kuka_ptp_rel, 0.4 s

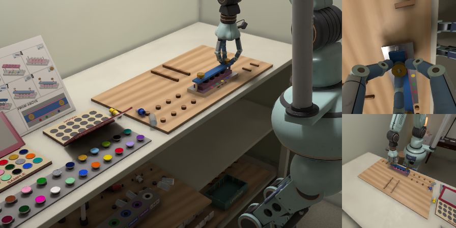R joints 15 21 126 5 26 -159, 357 -101 88, 0 0 -100, -76 65 0, 25, tips 0 -21 147, 19 10 147, -17 10 147. Torso joints 277. Base. Camera -527 1275 779, 56 -66 -50, -77 -64 -1

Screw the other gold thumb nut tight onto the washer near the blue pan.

PTP_REL {A1 -0.12, A2 -0.07, A3 0.12, A4 -0.34, A5 -0.14, A6 47.57}
GRIP(7.1)
SET_thumb({thumb_x 0.0, thumb_y 11.9, thumb_z -4.8})
SET_index({index_x -14.2, index_y -7.4, index_z -6.0})
SET_middle({middle_x 7.1, middle_y -4.8, middle_z -4.9})
